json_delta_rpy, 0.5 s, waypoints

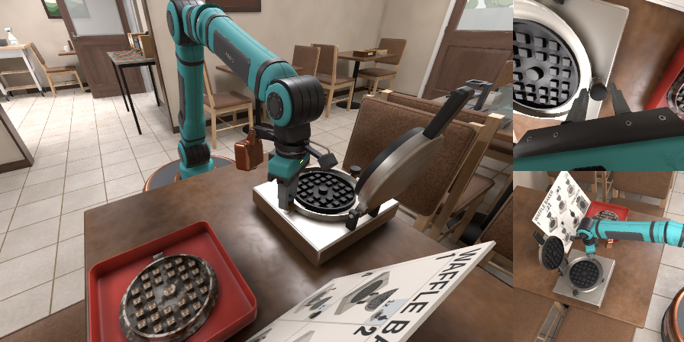R 812 31 850, 0 0 -100, 47 -88 0, 38. Camera 1152 -236 1200, -74 40 -54, 49 87 -2

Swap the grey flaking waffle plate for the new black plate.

{"arm": {"position": {"x": 0.1, "y": -0.6, "z": 0.3}, "rotation": {"roll": -0.3, "pitch": -0.2, "yaw": 66.0}}}
